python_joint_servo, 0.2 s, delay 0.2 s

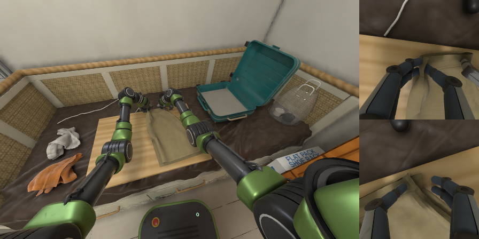R joints -14 56 36 35 -61 91, 843 0 54, 43 -4 -90, -10 -100 0, 49, tips 0 -33 145, 12 33 147, -12 33 146. L joints 0 48 57 40 -81 95, 812 149 80, 32 0 -95, 16 -99 5, 0, tips 0 14 145, 12 -1 146, -12 -3 146. Torso joints 238. Base. Head -8 48. Camera 113 -10 720, 66 -9 -75, -14 -99 0
right.servo_j([-0.238, 0.982, 0.634, 0.609, -1.056, 1.592])
right.gripper.move(0.049)
right.move_thumb(0.000, -0.033, 0.145)
right.move_index(0.012, 0.033, 0.147)
right.move_middle(-0.012, 0.033, 0.146)
left.servo_j([-0.003, 0.843, 0.994, 0.696, -1.410, 1.658])
left.gripper.move(0.000)
left.move_thumb(0.000, 0.014, 0.145)
left.move_index(0.012, -0.001, 0.146)
left.move_middle(-0.012, -0.003, 0.146)
torso.move(0.238)
base.move(0.000, 0.000, 0.000)
head.move(-0.138, 0.838)

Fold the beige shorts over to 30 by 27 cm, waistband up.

right.servo_j([-0.248, 1.037, 0.501, 0.621, -0.999, 1.589])
right.move_index(0.012, 0.033, 0.146)
right.move_middle(-0.012, 0.033, 0.147)
left.move_thumb(0.000, -0.015, 0.129)
left.move_index(0.012, 0.022, 0.133)
left.move_middle(-0.012, 0.018, 0.134)
head.move(-0.137, 0.839)
